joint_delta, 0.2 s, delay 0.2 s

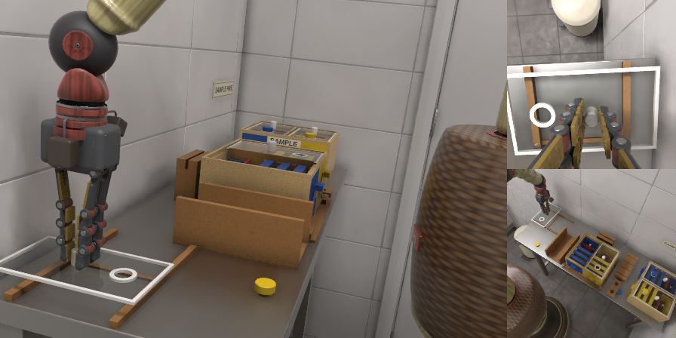R joints -17 48 25 68 0 39 -66, 695 207 55, 1 0 -100, 99 -11 1, 19. Torso joints 388. Base. Camera 384 802 349, 13 -96 -24, -98 -15 11

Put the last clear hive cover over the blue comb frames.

R543391516590498511458493
